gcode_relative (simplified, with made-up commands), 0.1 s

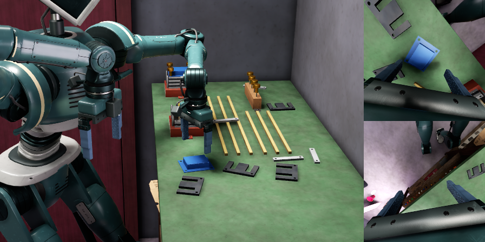R 291 -198 1051, 0 0 -100, 0 100 0, 110. L 324 251 870, 1 3 -100, -87 50 0, 106. Base. Camera 985 -1203 1623, -40 83 -39, 90 44 0

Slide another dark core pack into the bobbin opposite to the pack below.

T2 G91 G1 X13.4 Y-20.1 Z-0.1 A-0.2 B0.1 C-6.9 S106.5
